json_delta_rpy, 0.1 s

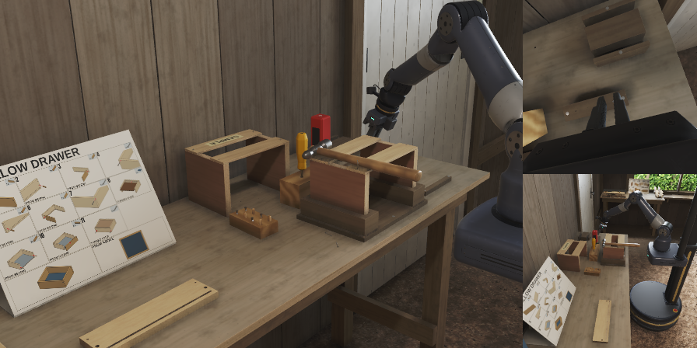R 659 -250 83, 42 -1 -91, -1 -100 0, 16. Base. Camera -401 1343 714, 65 -67 -36, -73 -68 -3

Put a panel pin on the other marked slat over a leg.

{"arm": {"position": {"x": -0.2, "y": -0.3, "z": -2.9}, "rotation": {"roll": 0.2, "pitch": -0.1, "yaw": 0.2}}}
